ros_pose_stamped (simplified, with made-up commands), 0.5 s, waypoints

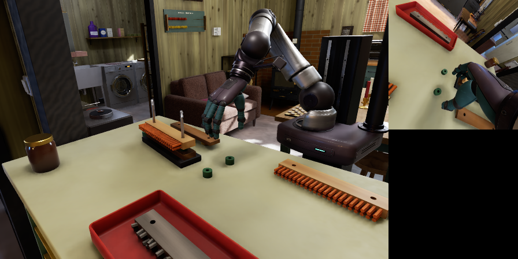R 485 -7 1056, 0 0 -100, 100 0 0, 81, tips 15 -1 124, 21 94 126, 4 94 125, -12 95 122, -28 96 107. Base. Camera 916 449 1294, -54 -77 -35, -81 59 -4
pose: {position: {x: 0.4848, y: -0.0065, z: 1.0561}, orientation: {x: 0.706, y: 0.709, z: -0.002, w: 0.000}}
gripper: {position: 0.0806}
thumb: {thumb_x: 0.0152, thumb_y: -0.0013, thumb_z: 0.1244}
index: {index_x: 0.0214, index_y: 0.0942, index_z: 0.1256}
middle: {middle_x: 0.0036, middle_y: 0.0945, middle_z: 0.1252}
ring: {ring_x: -0.0124, ring_y: 0.0949, ring_z: 0.1218}
little: {little_x: -0.0280, little_y: 0.0962, little_z: 0.1065}
base: {forward: 0.0000, left: 0.0000, turn_left: 0.000}

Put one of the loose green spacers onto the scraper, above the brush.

pose: {position: {x: 0.4806, y: 0.0007, z: 0.9966}, orientation: {x: 0.706, y: 0.709, z: -0.001, w: -0.001}}
thumb: {thumb_x: 0.0153, thumb_y: -0.0012, thumb_z: 0.1245}
middle: {middle_x: 0.0037, middle_y: 0.0943, middle_z: 0.1252}
little: {little_x: -0.0279, little_y: 0.0964, little_z: 0.1066}
base: {forward: 0.0001, left: 0.0000, turn_left: 0.000}
